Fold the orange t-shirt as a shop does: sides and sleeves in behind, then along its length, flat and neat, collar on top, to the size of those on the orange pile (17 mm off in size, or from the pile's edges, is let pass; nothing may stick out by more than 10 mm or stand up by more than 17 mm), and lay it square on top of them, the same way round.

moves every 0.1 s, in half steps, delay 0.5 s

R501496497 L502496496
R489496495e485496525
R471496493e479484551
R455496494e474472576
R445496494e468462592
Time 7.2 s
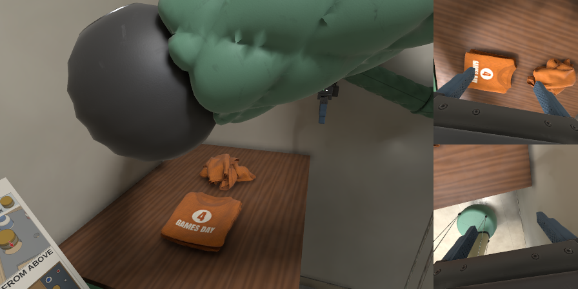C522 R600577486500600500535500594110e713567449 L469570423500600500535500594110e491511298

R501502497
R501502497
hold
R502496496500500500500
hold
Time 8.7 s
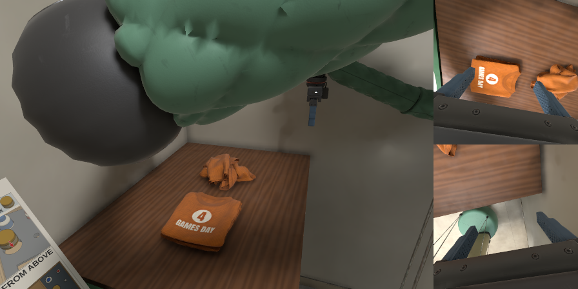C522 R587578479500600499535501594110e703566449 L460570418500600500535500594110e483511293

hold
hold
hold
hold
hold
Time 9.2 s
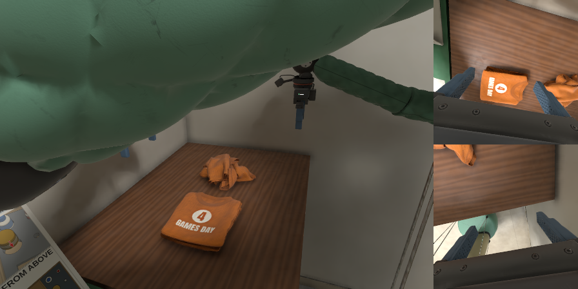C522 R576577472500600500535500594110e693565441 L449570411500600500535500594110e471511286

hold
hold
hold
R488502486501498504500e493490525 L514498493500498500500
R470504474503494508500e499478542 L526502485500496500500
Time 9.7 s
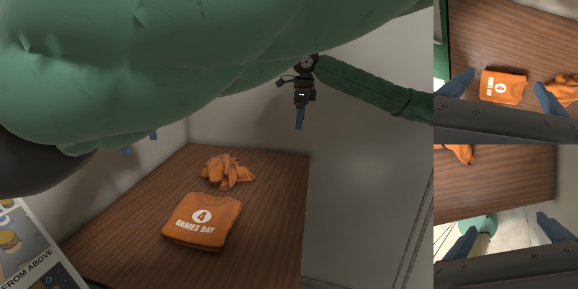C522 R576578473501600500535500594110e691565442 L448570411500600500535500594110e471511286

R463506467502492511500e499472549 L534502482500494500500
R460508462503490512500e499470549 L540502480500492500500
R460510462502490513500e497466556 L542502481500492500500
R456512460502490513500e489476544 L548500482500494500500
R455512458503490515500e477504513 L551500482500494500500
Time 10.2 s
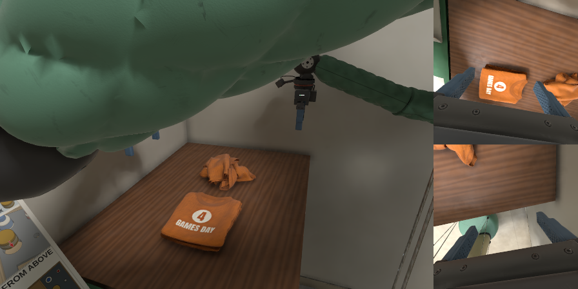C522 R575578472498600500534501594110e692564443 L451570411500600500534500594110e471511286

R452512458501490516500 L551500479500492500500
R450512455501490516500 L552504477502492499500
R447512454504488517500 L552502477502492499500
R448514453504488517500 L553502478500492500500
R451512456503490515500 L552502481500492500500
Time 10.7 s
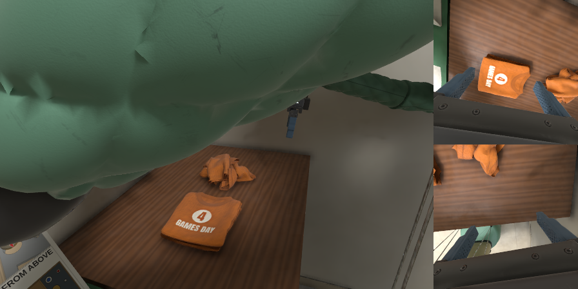C522 R563582462487599502525501597110e693556455 L462571406500600500528500596110e472515281

R453512460503490515500 L552502481500492500500e508514494
R455510458503490515500 L550500481500492500500e505510494
R457508459502490513500 L545500481500492500500
R460508462502490513500 L542502481499492498500
R463508467502492513500 L538502484499494498500
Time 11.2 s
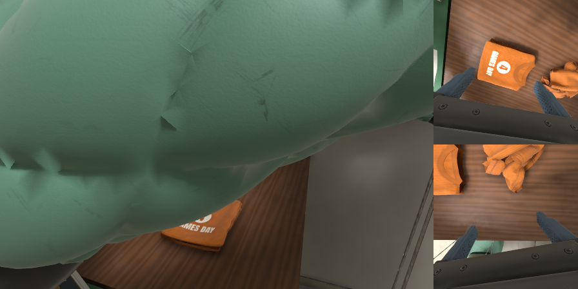C522 R549586450473596503515501599110e687562452 L476572401500600500521500598110e474520275

R470506470502492511500 L533500487500496500500
R484502484 L520498491
hold
hold
L502498499
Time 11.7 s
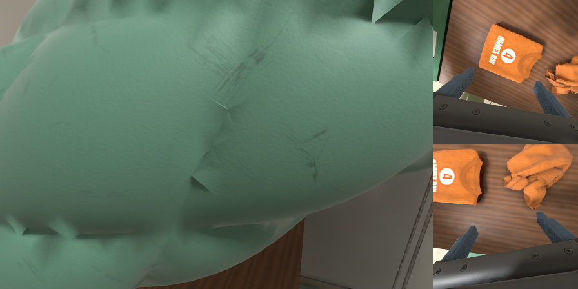C522 R536590440461592502506501600110e681567448 L489573397500600500513500599110e476524271

hold
hold
R501494494 L501496494
R503494493 L501494494
hold
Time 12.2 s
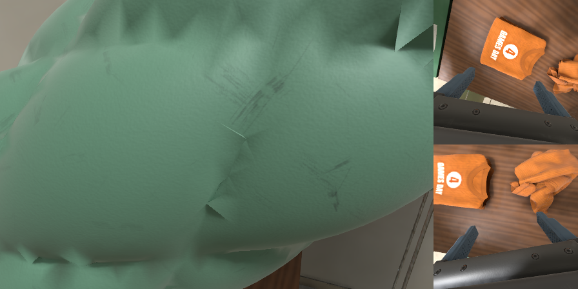C522 R533591438458591501503500600110e679568446 L492573395500600500512500599110e477525270

hold
L502498496
hold
B501500497
R501496497 B504500488
B508500474
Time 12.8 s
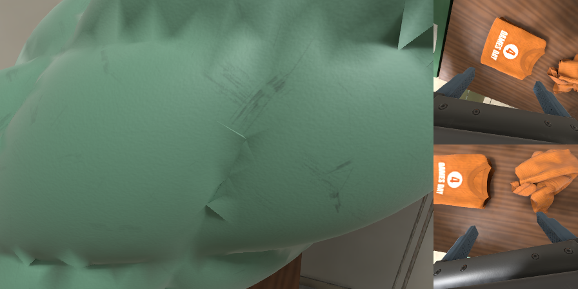C522 R533590437458591501503500600110e679568446 L492573395500600500512500599110e477525270

B512500460
B516500447
B518499438
B520498432
B521498429
B521499429
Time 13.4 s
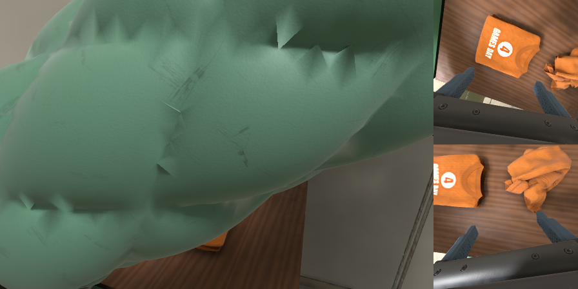C522 R538590443458591504508500600110e682569445 L494573403500600500518500598110e474525277

B520499433
B518499439
B515499448
B512499460
B508500475
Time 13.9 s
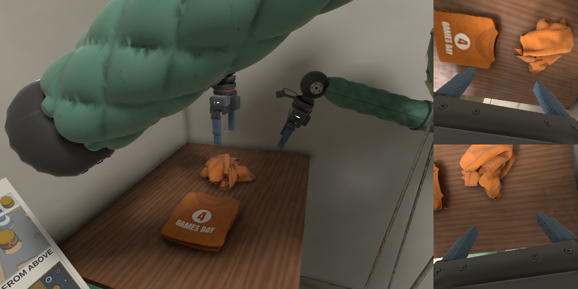C522 R561590468460591514533500595110e701568434 L509573440500600500541500591110e459525320

B503500488
hold
hold
hold
hold
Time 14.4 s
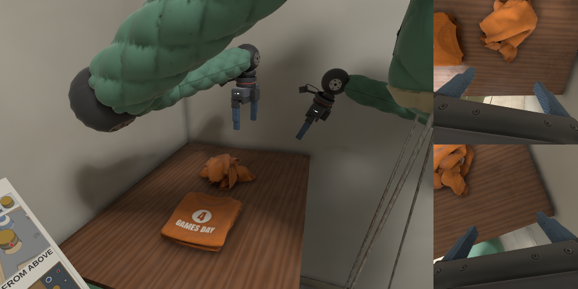C522 R583590482463591521550500587110e715568421 L527573464500600500558500582110e454525359

hold
R499498498e484510494
Re471524472
Re459534455
Re454536451
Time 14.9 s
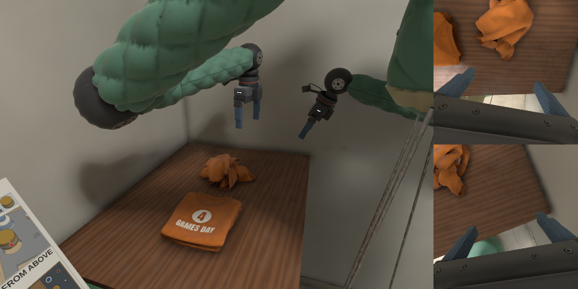C522 R584590482464591522551500586110e716569419 L528573465500600500559500581110e454525363

Re451534453 L499496496
Re448534453
Re448530456
Re454524464
hold
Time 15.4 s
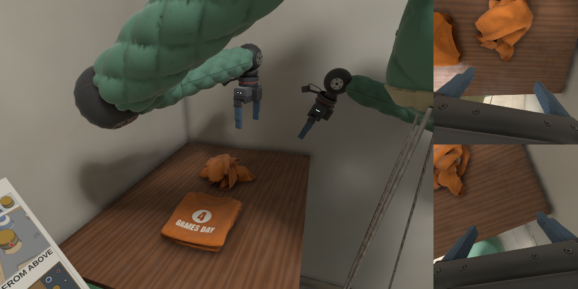C522 R584590482464591522551500586110e712573413 L528573465500600500559500581110e454525363

hold
R501498497500500500497 L500498493
R488500493499498498500 L498500479504504502500
R474502486501494497493 L495504465506508505500
R466502482499492496500 L492506452509512506500
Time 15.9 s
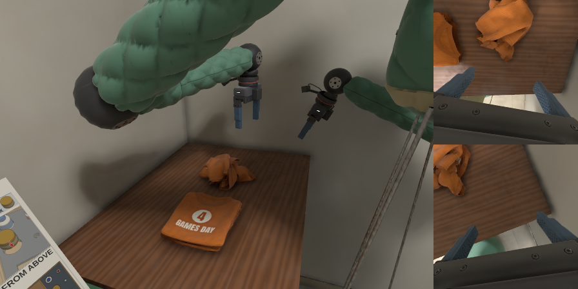C522 R584590482463591522551500586110e701580399 L528573465500600500559500581110e454525363

R463502482499490496495 L491506448509514506500
R460502481499490496500 L490508444509514506500
R458506481497490495495 L492508442510514508500
R455506480497490495500e454514524 L491508438510516508500
R455506480498488494495e453512523 L492508435510516508500
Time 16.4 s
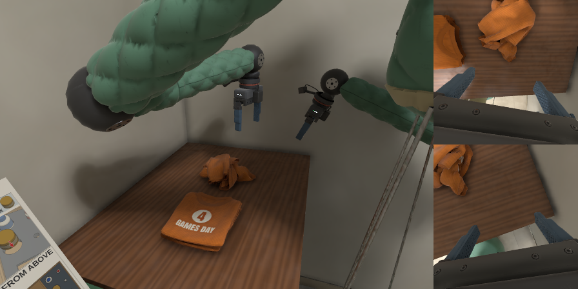C522 R580591481464591520548499587103e698581400 L527574461497600503562499578110e453525360

R453506477499488496500e452510526 L491510434513516508500
R451506478498488494495e452510528 L491510431513518508500
R451506478498488494500 L491510431513518508500
R449506479498488494494 L493510432511518509500e478484433
R448508477497488495500 L491510431511518509500e480482431
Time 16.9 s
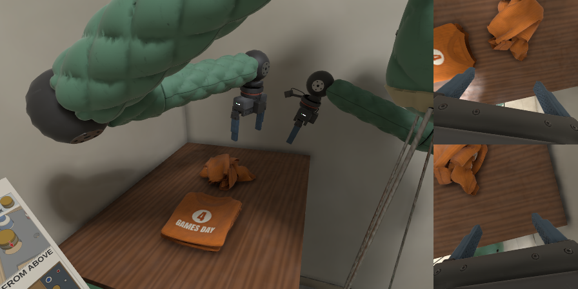C522 R569593476467593515540499592088e690583406 L525577445492599513573497569110e446525346

R448506477497488495494 L493508432511518509500e482484428
R451508478498486494500 L494510434511516509500e484486426
R452506480498486494495 L496510437512516507500
R452508480497488495500 L495508440510516508500
R452508480498488494497 L494508441510516508500
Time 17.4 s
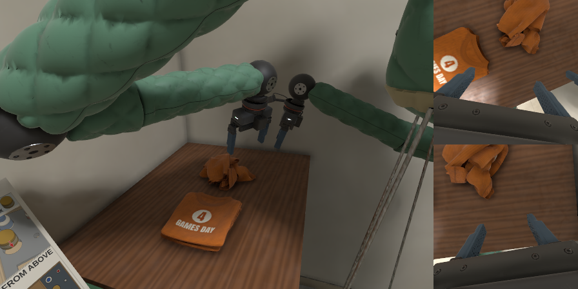C522 R556595471471595511530498595077e679585411 L522580429488596525582496556110e440522327

R458514485500488493500 L495506447510514508500
R462522490499488491497 L498506448510512508500
R466524492498490489500 L498506455509512506500
R467522494499490488497 L499506460506510505500e496478455
R468520493499490488500 L500500478504506502500e496482476
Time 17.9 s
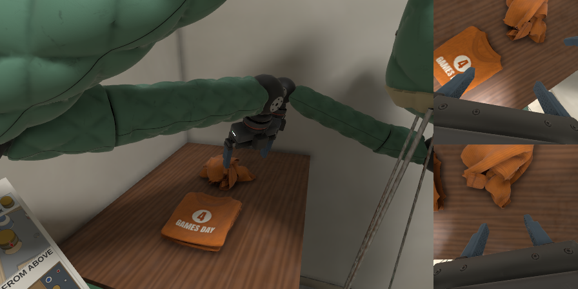C522 R541598465476597505517500598063e666587417 L519583410485591539591497541110e436519306

R471520496499492491500 L501498494501502502500
R473520496499492491500 L503498501
R478514496500494493500
R489506495499496496500
R499500498500498500497
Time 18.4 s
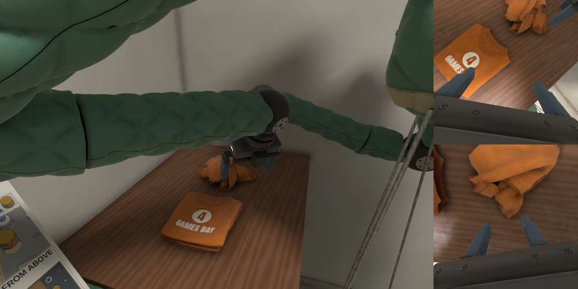C522 R530604462485599502507499600057e654586422 L518585397485587548595500530110e436515289

hold
R504496499500500500497
R503496501500500500497
hold
R502498499500500500497
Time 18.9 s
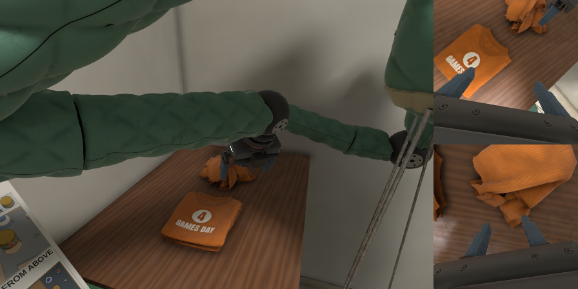C522 R524609461492600500501500600057e646585426 L518585397485587548595500530110e436514288

hold
R503498501
hold
hold
hold
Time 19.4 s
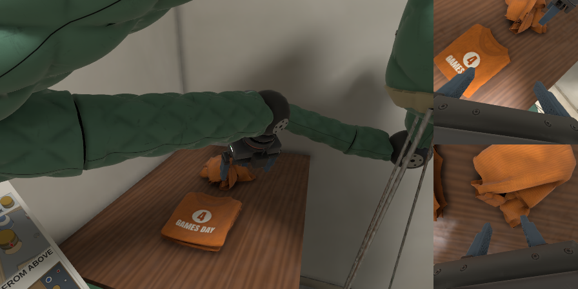C522 R524609461492600501501500600054e646585426 L518585397485587548595500530110e436514288

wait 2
R506498501 L505498504
R507498503 L507498503
L506498501
hold
L503498501
hold
R503500501
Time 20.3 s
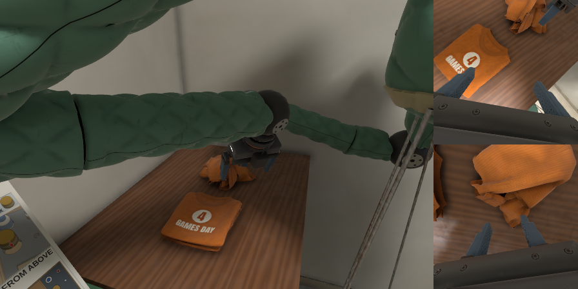C522 R524609461492600500501500600054e646585426 L518585397485587548595500530110e436514289

R502504499
R500508500499500498500
R500508500
R500508500501500497500
R500510500
R500508500501502497500
R500508500
